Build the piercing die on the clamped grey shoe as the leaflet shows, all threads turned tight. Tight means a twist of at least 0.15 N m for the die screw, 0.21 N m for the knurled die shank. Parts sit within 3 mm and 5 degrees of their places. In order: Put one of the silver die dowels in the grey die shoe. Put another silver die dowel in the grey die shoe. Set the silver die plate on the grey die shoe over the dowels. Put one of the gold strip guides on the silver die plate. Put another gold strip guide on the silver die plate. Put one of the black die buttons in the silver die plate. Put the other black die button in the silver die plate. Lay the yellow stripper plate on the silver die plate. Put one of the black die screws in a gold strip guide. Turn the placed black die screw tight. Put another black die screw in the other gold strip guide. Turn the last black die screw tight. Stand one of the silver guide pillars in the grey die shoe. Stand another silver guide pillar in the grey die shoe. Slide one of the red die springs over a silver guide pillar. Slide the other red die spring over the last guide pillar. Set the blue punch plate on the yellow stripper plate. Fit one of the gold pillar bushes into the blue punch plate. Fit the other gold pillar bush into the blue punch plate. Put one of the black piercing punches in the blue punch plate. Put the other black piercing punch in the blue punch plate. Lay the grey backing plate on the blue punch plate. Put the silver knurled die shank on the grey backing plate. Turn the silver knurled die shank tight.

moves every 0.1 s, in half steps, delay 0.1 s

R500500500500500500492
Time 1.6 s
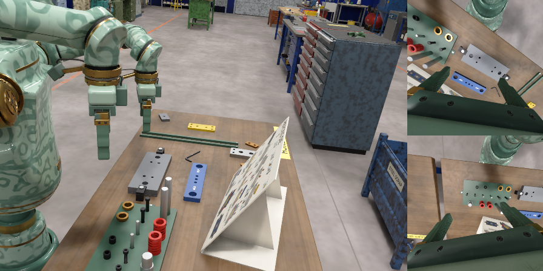C525 R458587410500600500478500598110e397521373 L466611500500600500478500598110e438556566

R502512507e512510492
R506532515500496500485e532524482
R513560526500494500500e551530481
R521582535500492500484e567526492
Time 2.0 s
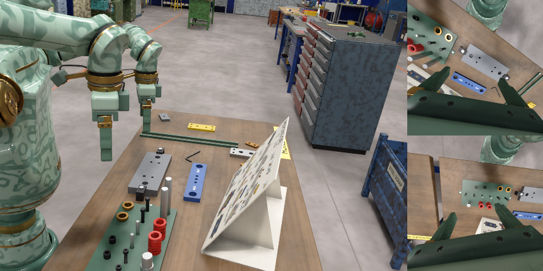C525 R459594413500600500476500597087e403525370 L466611500500600500478500598110e438557566

R523592541500492500500e579522504
R524596544500492500485e584522510 L499498502
R524598544501490498500
R522598543501490498484
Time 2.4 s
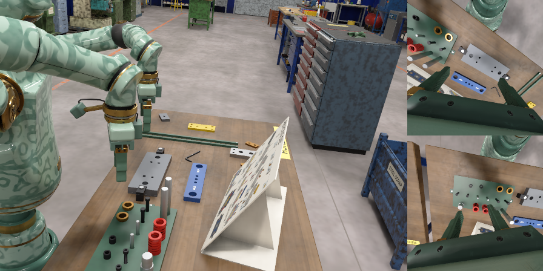C525 R464614422499600499469500595056e421529373 L466611500500600500478500598110e438556566

R524598544500490497500
R524598544501490498485
R522598543502490497500e583544540
R522598540502490497500e577564528
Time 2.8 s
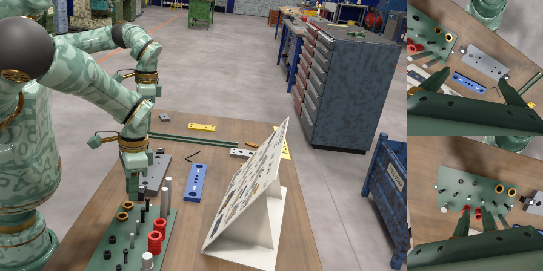C525 R469635432499600499462500593025e440536383 L466611500500600500478500598110e438556566

R516588531e564562525
R509570517501498498500e544546522
R504542508
hold
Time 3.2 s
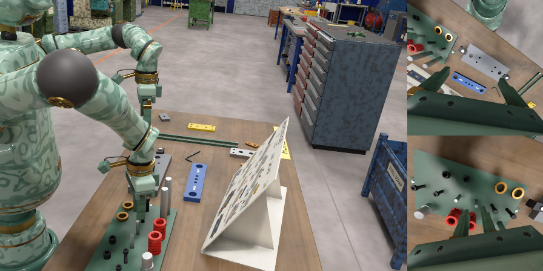C525 R471650436499600500459500591025e451546387 L466611500500600500478500598110e438557566

R500502500
hold
R500500500
hold
hold
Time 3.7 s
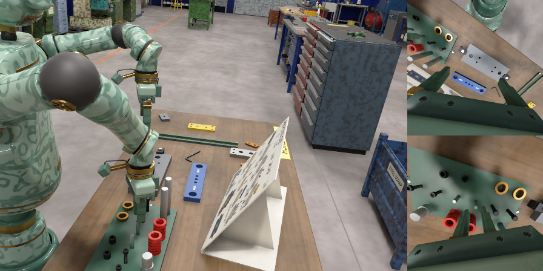C525 R471651436500600500459500591025e451546387 L466611500500600500478500598110e438556566

R498502499
R497514500501498498500
R494530501
R494538501
R499536502
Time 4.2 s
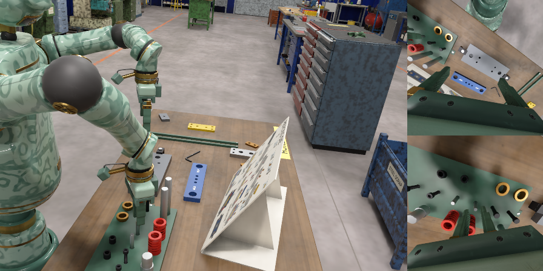C525 R471655436500600501459500591025e453549389 L466611500500600500478500598110e438557566

R500522500
hold
hold
hold
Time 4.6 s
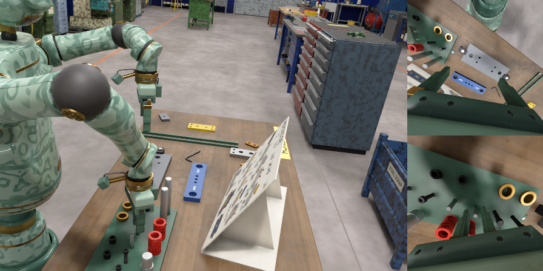C525 R471659436500600501459500591025e454551389 L466611500500600500478500598110e438557566

R499500502500500500475
hold
hold
hold
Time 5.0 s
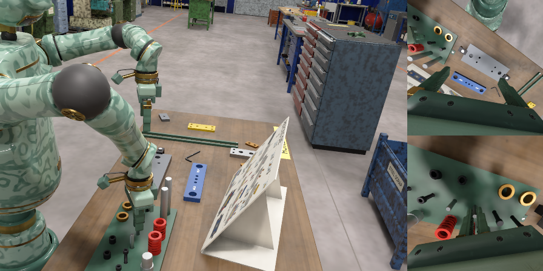C525 R471659436500600501459499591008e454551390 L466611500500600500478500598110e438557566

hold
hold
R498478499 L488500518
R498456499 L476500540
R497430500 L462498564
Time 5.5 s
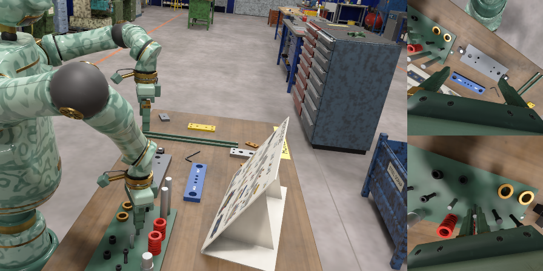C525 R471655436500600501459499591008e452548388 L464611504500600500478500598110e436556571

R498412503e462456477 L452498580
R498400503 L448500589
R497394500500498503500 L449502590
R497392500 L449502590
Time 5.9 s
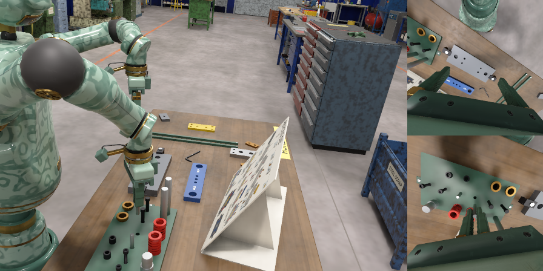C525 R471635436501600501458499591008e443538383 L454611522500600500478501598110e427556589

R499392502 L448500591e435514582
R499392502 L445498592
R496398502 L446500590
R497416500e470482489 L449500590
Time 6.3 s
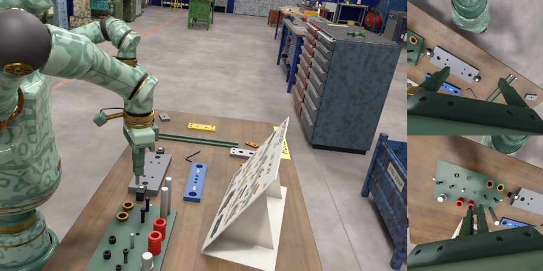C525 R470612436500600501458499591008e432529381 L443611541500600499478501598110e411559606

R500438500500500500500e486500486 L449500590
R500466500e495504491 L448500589502500501500
R500488500e498500499 L450500586
L459500572
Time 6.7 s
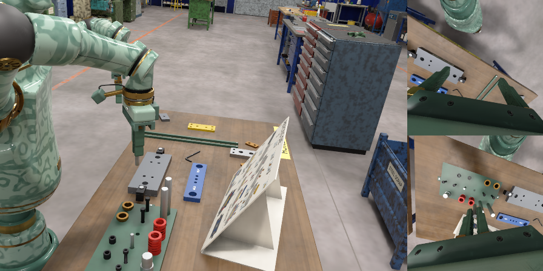C525 R470604436500600501458499591008e430529379 L432611559500600499478501598110e390563619

L469500552
L483500528
hold
hold
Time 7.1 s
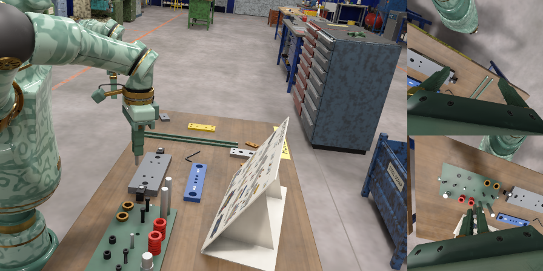C525 R470604436500600501458499591008e430529379 L428612567500600500478500598110e381566621

hold
hold
R499498494
R499496482500506500500
R501494463500512500500
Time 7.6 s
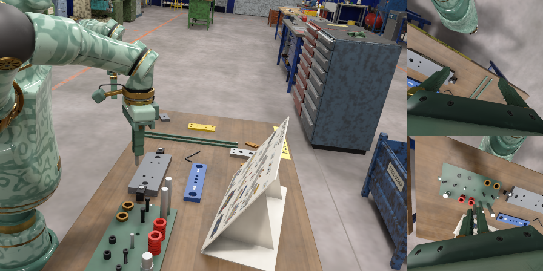C525 R471604436500600501459500591008e429529378 L428612567500600500478500598110e382565621

R499494446500518500500
R495494432500522500500e463528453
R491500421499526502500e458540446
R486508418499528502500e454548446
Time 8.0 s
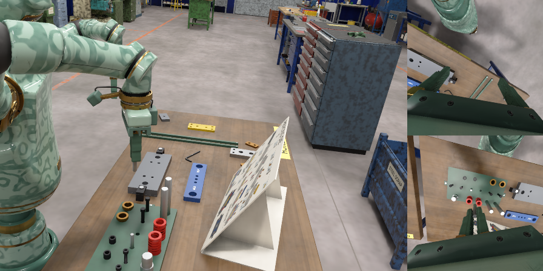C525 R470603424501600502472499596008e421535368 L428612567500600500478500598110e382565621

R482518420497528500500e454558446
R476530427497526500500e459576445
R475544442497522500500e469592450
R477556464497514500500e487612459 L500500500
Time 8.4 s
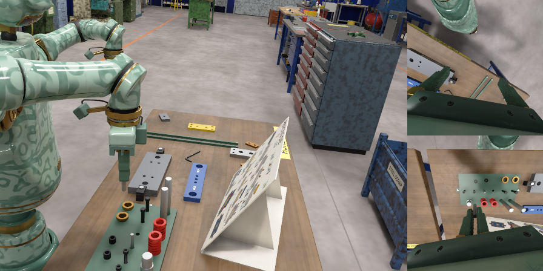C525 R466608408501600502491498600008e412552356 L428612567500600500478500598110e382565621

R484556488e507624472
R490542503499502502500e517614488
R494530508499498502500e518588499 Le500500500
R498528516500496500500e522562505
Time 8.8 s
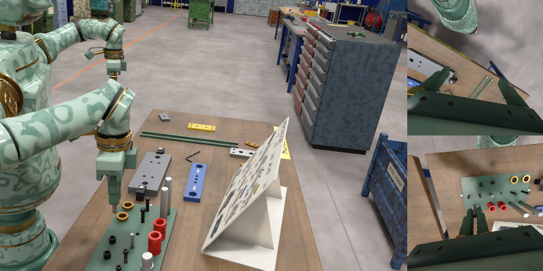C525 R463618406500600502496498600008e415575353 L428612567500600500478500598110e382566621

R502532530500490500500e530554511
R508536547500484500500e548562523
R514534562500478500500e561564533
R517526572500476500500e569558545
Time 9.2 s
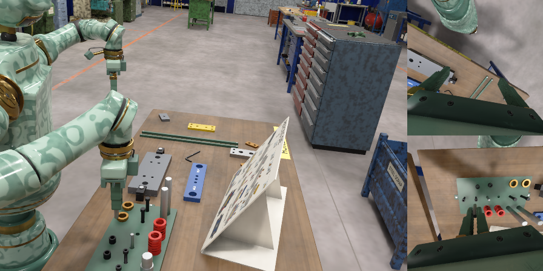C525 R464624412500600501489499599008e421585355 L428612566500600500478500598110e382565621

R518516573498474499500e573546550
R520504572501474498500
R519498563501476498500
R515494552500480500500
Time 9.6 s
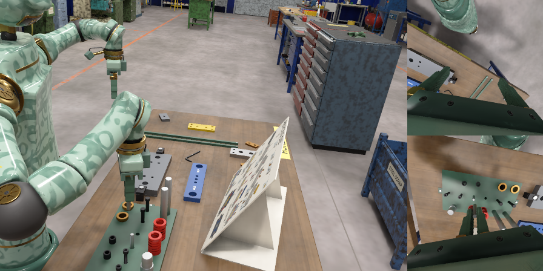C525 R468628429500600501468499595008e439596368 L428612567500600500478500598110e382565621

R509494540500484500500
R506494528501490498500
R503496512
hold
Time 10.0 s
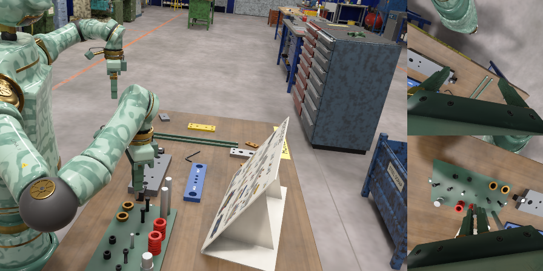C525 R471627437500600501459499591008e444596373 L428612567500600500478500598110e382565621

hold
R497504520
R495512545e526496525
R495518570e541492542
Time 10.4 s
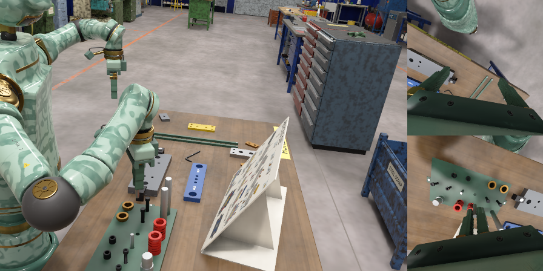C525 R470628439500600501459499591008e447596376 L428612566500600500478500598110e382565621

R495522587
R493524596500500500500
R493526599
R492526601e539528589
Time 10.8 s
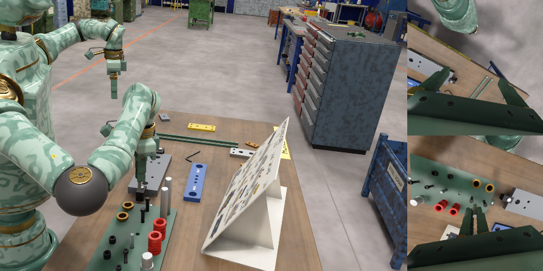C525 R469633458500600500459500591008e457598392 L428612567500600500478500598110e382565621

R489526601e531532593
R489526601e524528595
R492526601e517524595
R493528599e510524594
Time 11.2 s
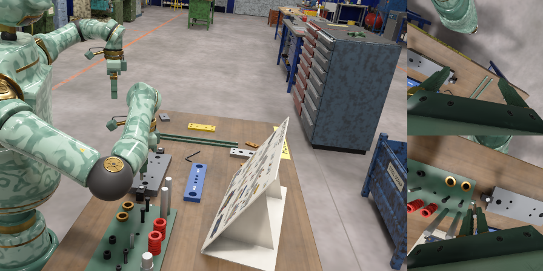C525 R467639479500600500459500591008e463603412 L428612567500600500478500598110e382565621

R491528598e503526597
R490534597500500500500e494532595
R492538588
R494542562
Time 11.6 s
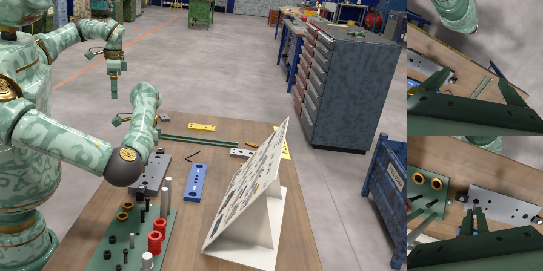C525 R466645500499600499459501591008e462608432 L428612567500600500478500598110e382565621

R495540532
R497526510
hold
hold
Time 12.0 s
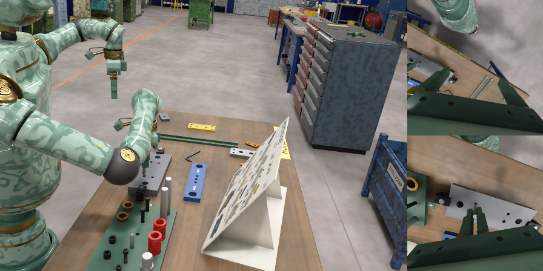C525 R465652506500600500459500591008e460613436 L428612567500600500478500598110e382565621

R500500500
hold
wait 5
R500502500503502500500
R499506502
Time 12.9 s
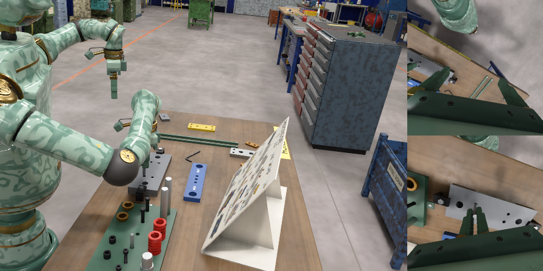C525 R465652506500600500459500591008e460613435 L428612567500600500478500598110e382565621

R497508500
R498508499
R498510499
R500510500
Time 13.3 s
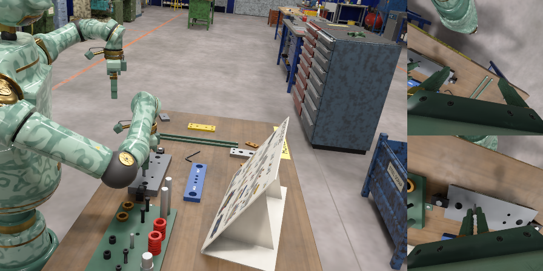C525 R465654506500600501459499591008e459615435 L428612567500600500478500598110e382565621

R498512499
R498510499
R498510499e492512501
R498510499e492514501
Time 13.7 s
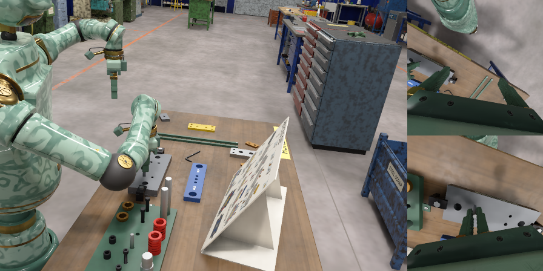C525 R465656507500600502459499591008e458617435 L428612567500600500478500598110e382565621

R498510499
R498510499
R498510499
R497510498
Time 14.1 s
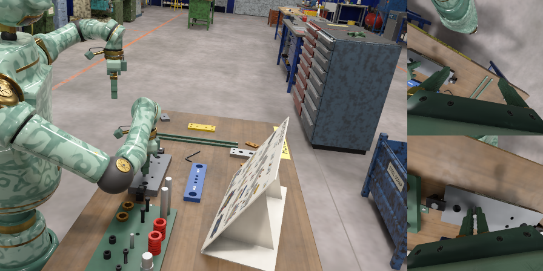C525 R465659507500600501459499591008e456619435 L428612567500600500478500598110e382565621

R497512498
R500500500500500500500
R498500499
hold
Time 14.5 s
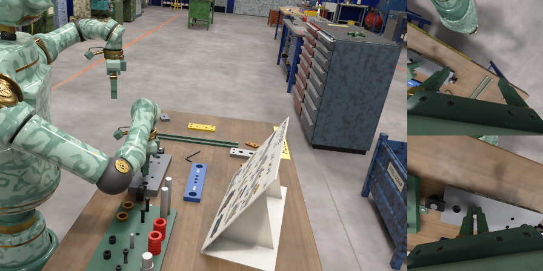C525 R465659507501600502459499591008e457619435 L428612567500600500478500598110e382565621

hold
hold
hold
R498500499499500502510
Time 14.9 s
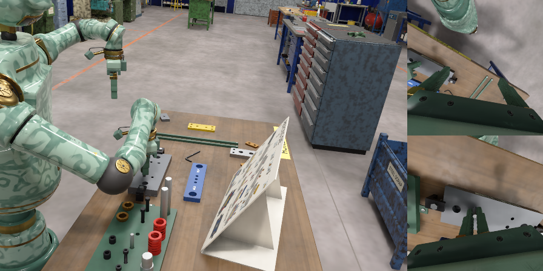C525 R465659507501600502459499591008e456619435 L428612567500600500478500598110e382565621

hold
hold
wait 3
R498478499
R498456496
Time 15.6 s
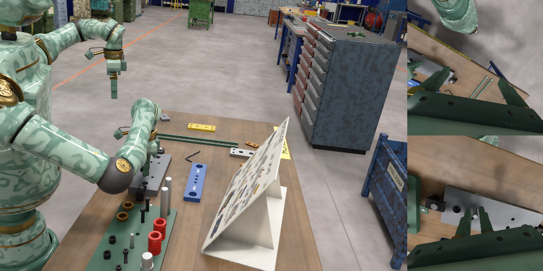C525 R465659506500600501459499591018e457618435 L428612567500600500478500598110e382565621

R501448476
R504452450500500500503e520468452
R503466418e512478423
R504480396e501486402
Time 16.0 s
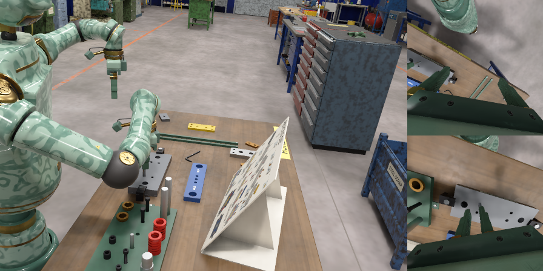C525 R465648499501600502459499591021e462611425 L428612567500600500478500598110e382565621

R505490384e489492392
R505494384497500500500e480492393
R505496384e472492394
R506496383e462490393
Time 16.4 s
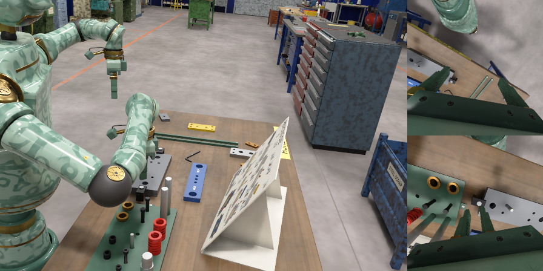C525 R466646475501600501459499591021e458609402 L428612567500600500478500598110e382565621

R505496381e454488394
R503496383498500503503e447484399
R503496383e439480406
R503496383e431476410
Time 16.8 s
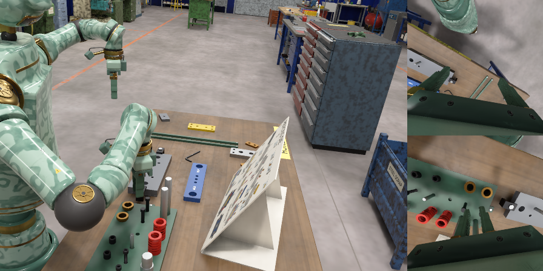C525 R468645451500600501459499591024e446606380 L428612567500600500478500598110e382565621

R503500383e426470413
R503506390497500500500e429470426
R503520418
R502532453
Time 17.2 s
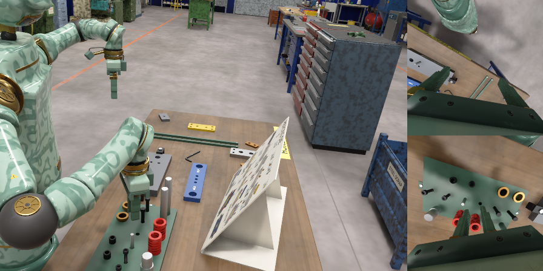C525 R469646427500600500459500591024e432601365 L428612566500600500478500598110e382565621

R501524480
R501510493
R498500499
hold
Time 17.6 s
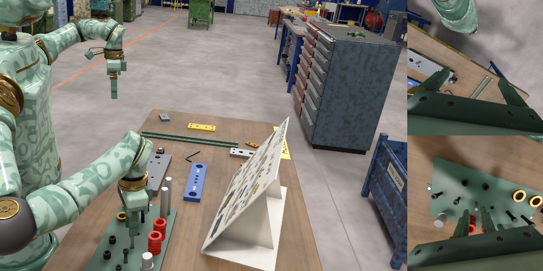C525 R469650423500600499459500591024e429601364 L428612567500600500478500598110e382565621

hold
R500500500
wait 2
R502516504501502498500
R502532507
